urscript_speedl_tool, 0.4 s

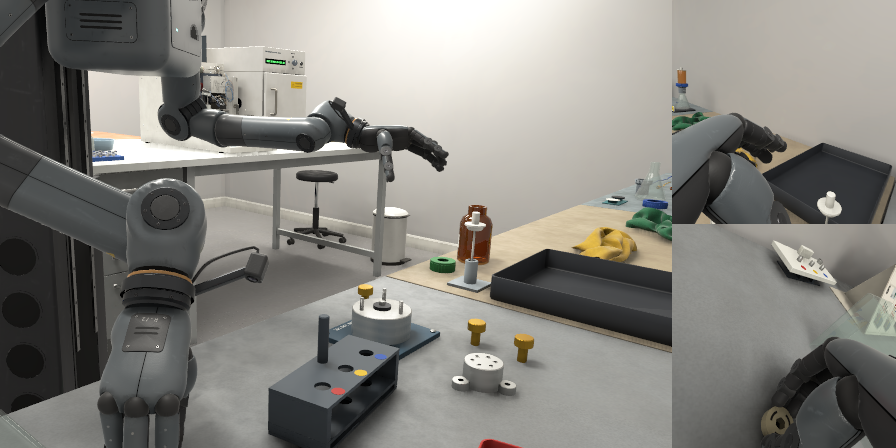R -138 318 441, 0 100 0, 4 0 -100, 25, tips 17 23 124, 25 64 124, 6 65 125, -13 41 60. L 163 122 1129, 45 64 -62, -89 32 -32, 96, tips 17 13 122, 29 -106 123, 6 -107 125, -18 -107 121. Base. Camera 337, 1 21 98, 100 -4 0

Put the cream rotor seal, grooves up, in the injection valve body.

speedl(in_tool([0.000, 0.000, -0.054, 0.00, 0.00, 0.00]), a=5) # right
rq_move(228) # right
set_thumb([0.000, 0.000, 0.000]) # right
set_index([0.000, 0.000, 0.000]) # right
set_middle([0.000, 0.000, 0.000]) # right
set_ring([0.000, 0.000, 0.000]) # right
speedl(in_tool([0.000, 0.000, 0.000, 0.00, 0.00, 0.00]), a=5) # left
rq_move(0) # left
set_thumb([0.000, 0.000, 0.000]) # left
set_index([0.000, 0.000, 0.000]) # left
set_middle([0.000, 0.000, 0.000]) # left
set_ring([0.000, 0.000, 0.000]) # left
set_base([0.000, 0.000, 0.000])
